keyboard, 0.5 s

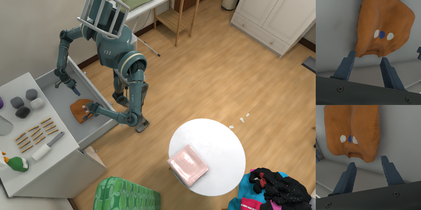R -617 1260 769, 38 85 -36, -64 52 56, 49. L -473 1262 623, -37 85 37, -57 -52 63, 49. Base. Camera 2134, 2 88 47, 100 -2 0

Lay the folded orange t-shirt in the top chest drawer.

R> d18 f7 s6 i10 L> d1 f7 w4 k1 e4 l10
